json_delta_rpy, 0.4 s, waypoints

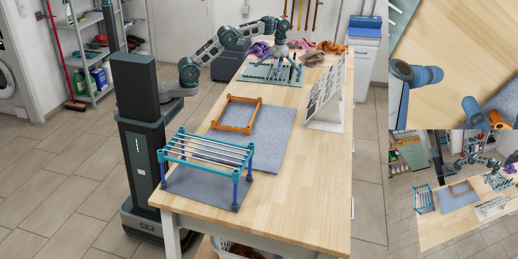R 393 -571 1024, 0 0 -100, -100 8 0, 40, tips 0 -30 157, 124 0 138, 0 30 158, -124 0 138. Base. Camera -1406 -883 1812, 76 35 -55, 40 -92 -4

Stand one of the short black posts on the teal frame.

{"arm": {"position": {"x": 17.5, "y": -3.8, "z": 0.0}, "rotation": {"roll": -3.2, "pitch": -0.2, "yaw": 26.4}, "index": {"index_x": -0.1, "index_y": 0.0, "index_z": 0.6}, "middle": {"middle_x": 0.0, "middle_y": -0.1, "middle_z": 0.0}, "ring": {"ring_x": 0.8, "ring_y": 0.0, "ring_z": 0.1}}}
